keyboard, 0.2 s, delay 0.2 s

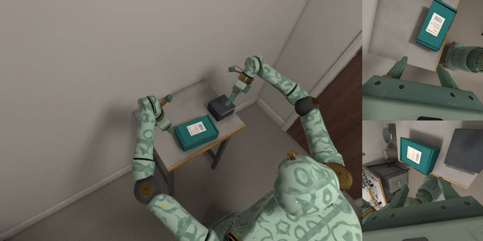R 268 849 648, -41 82 -40, 44 56 70, 75. L -48 838 502, 25 95 21, 59 2 -81, 75. Base. Camera 1076, 2 85 53, 100 -3 0

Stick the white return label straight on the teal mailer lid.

esc
